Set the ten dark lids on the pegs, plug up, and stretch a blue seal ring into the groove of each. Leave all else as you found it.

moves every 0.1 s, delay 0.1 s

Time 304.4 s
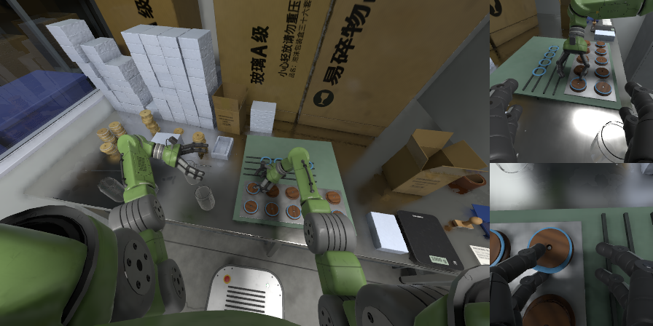C552 R516678358443582507512500599060t519462647i518538647m482539647r482462646e551609278 L455634356591540504504500400126t519573646i518427647m482427647r482573647e433603285

R501494499
R503493498
R505493496
R504495491
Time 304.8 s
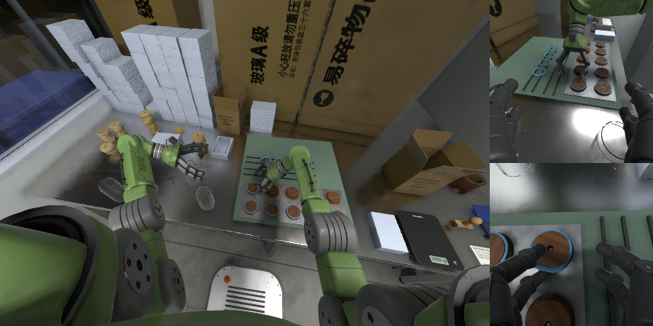C552 R517675358443582507512500599060t519462647i518538647m482539647r482462646e551608277 L455634356591540504504501400126t519573646i518427647m482427647r482573647e433603285

R503499485
R501500481500499501500
R501500482
R501500488500500501500
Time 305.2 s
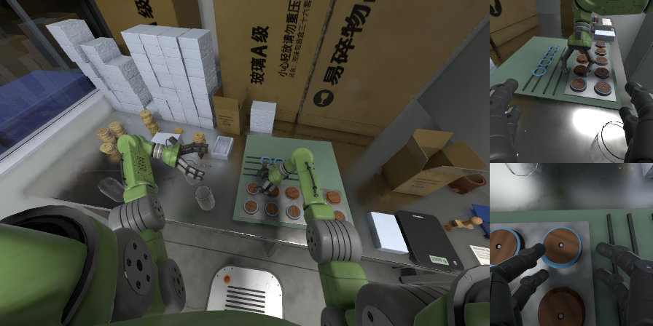C552 R518674353442581507512500599060t519462647i518538647m482539647r482462646e551608272 L455634356591540504504500400126t519573646i518427647m482427647r482573647e433603285

hold
hold
hold
R501499509
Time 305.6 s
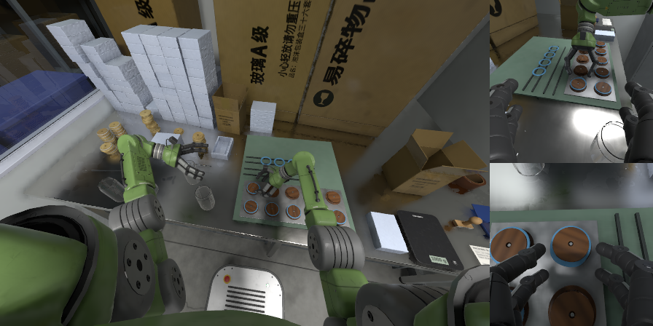C552 R518674350442581507512500599060t519462647i518538647m482539647r482462646e551608270 L455634356591540504504501400126t519573646i518427647m482427647r482573647e433603285

R501501517500500499500
R501508514
R500514505500500499500
R497511501
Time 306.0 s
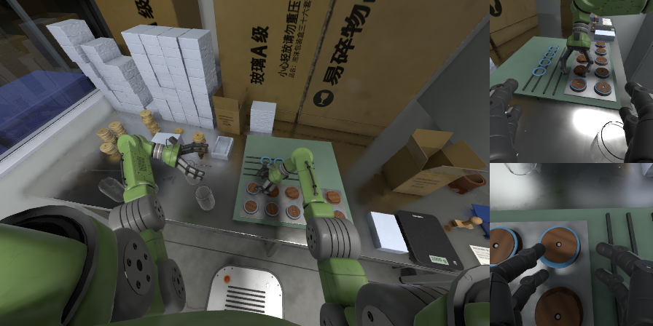C552 R518676355442581507512500599060t519462647i518538647m482539647r482462646e552608275 L455634356591540504504501400126t519573646i518427647m482427647r482573647e433603285

R494503502
R495498501
R497496501
R499495500
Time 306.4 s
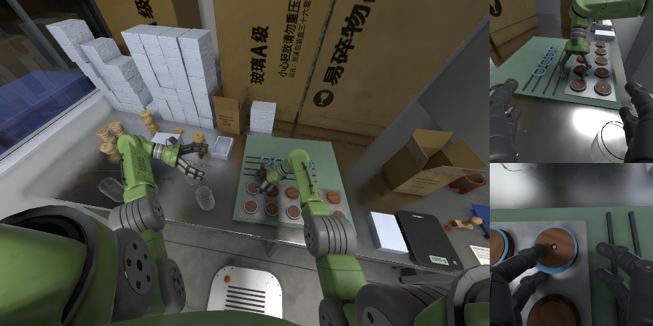C552 R516679356443582507512500599060t519462647i518538647m482539647r482462646e551609277 L455634356591540504504501400126t519573646i518427647m482427647r482573647e433603285

R500494500
R501494499
R501493499
R503493498
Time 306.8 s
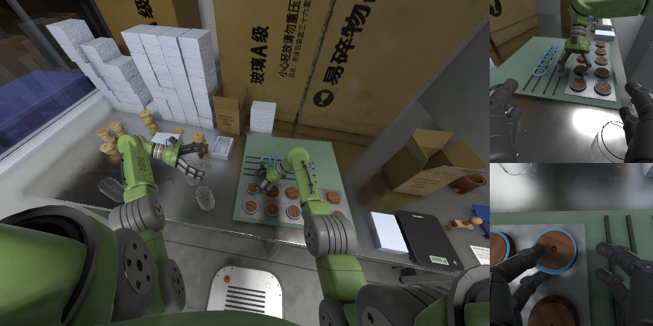C552 R516677356443582507512500599060t519462647i518538647m482539647r482462646e551609276 L455634356591540504504500400126t519573646i518427647m482427647r482573647e433603285

R505493495
R506496486500500501500
R505498478500500502500
R503500482
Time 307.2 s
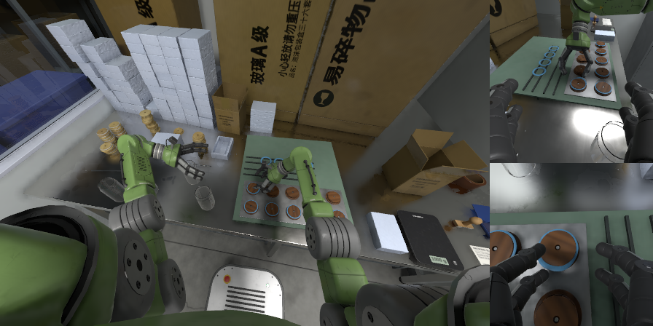C552 R517674354443582507512500599060t519462647i518538647m482539647r482462646e551608274 L455634356591540504504500400126t519573646i518427647m482427647r482573647e433603285

hold
hold
hold
hold
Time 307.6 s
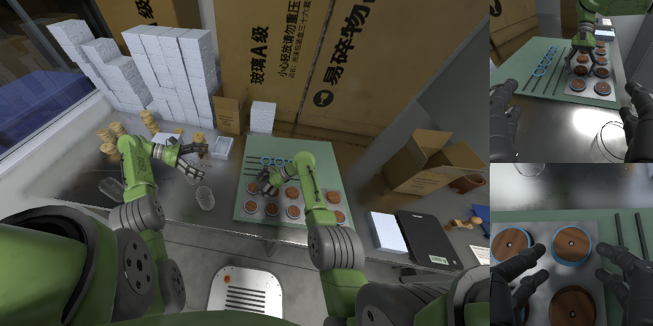C552 R518674350441581507512500599060t519462647i518538647m482539647r482462646e551608270 L455634356591540504504501400126t519573646i518427647m482427647r482573647e433603285

hold
R501499508500500499500
R501501517500500498500
R501508514
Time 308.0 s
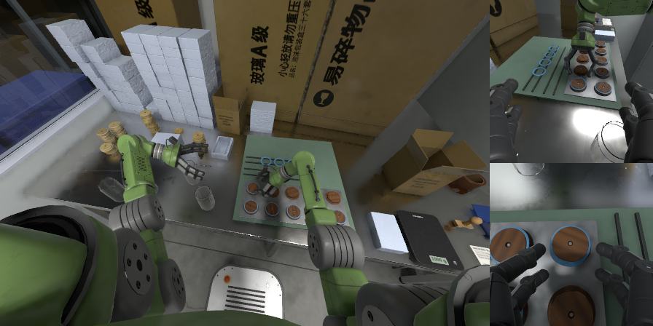C552 R518675351442581507512500599060t519462647i518538647m482539647r482462646e551608271 L455634356591540504504501400126t519573646i518427647m482427647r482573647e433603285

R500514505
R497511501
R494503502
R495498501
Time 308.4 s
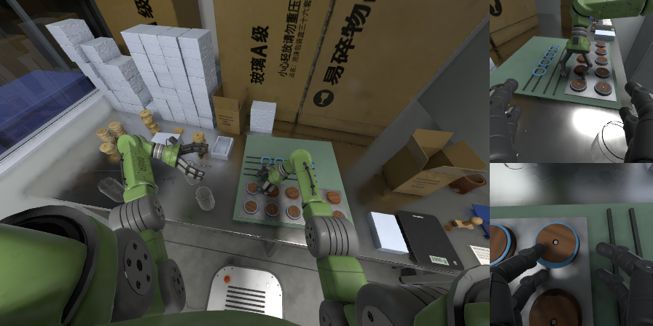C552 R518679355443582506512500599060t519462647i518538647m482539647r482462646e551609276 L455634356591540504504500400126t519573646i518427647m482427647r482573647e433603284

R497496501
R499495500
R500494500
R501494499
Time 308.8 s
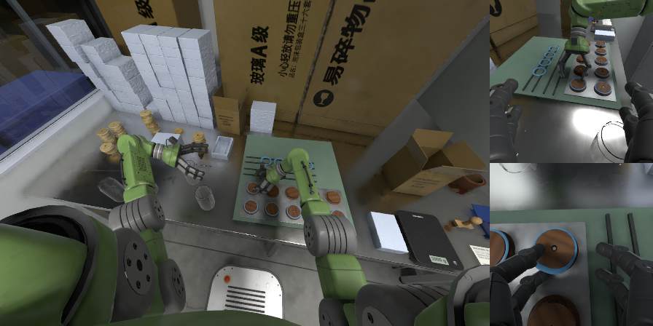C552 R516678356443582507512500599060t519462647i518538647m482539647r482462646e551609277 L455634356591540504504501400126t519573646i518427647m482427647r482573647e433603285

R501493499
R503493498
R505493495
R506496486500500501500
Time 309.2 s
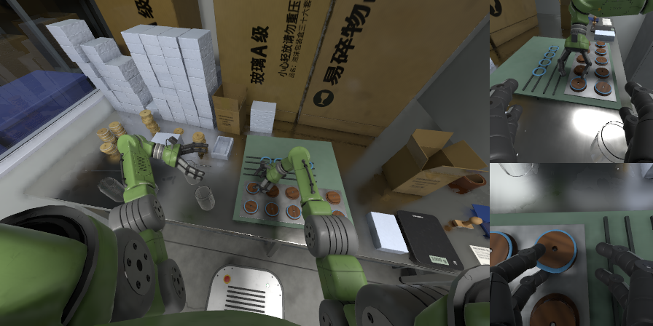C552 R516675356443582507512500599060t519462647i518538647m482539647r482462646e551608276 L455634356591540504504501400126t519573646i518427647m482427647r482573647e433603285

R505499478500500502500
R503500482
Re500518491
Re500518497
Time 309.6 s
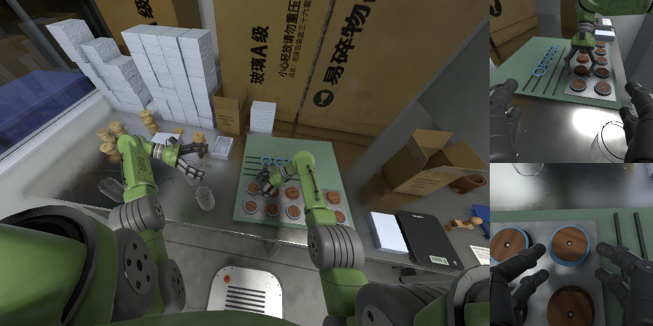C552 R518674350442581507512500599060t519462647i518538647m482539647r482462646e551608270 L455634356591540504504501400126t519573646i518427647m482427647r482573647e433603285

R501500500500500500500
hold
hold
R498497509500500499500
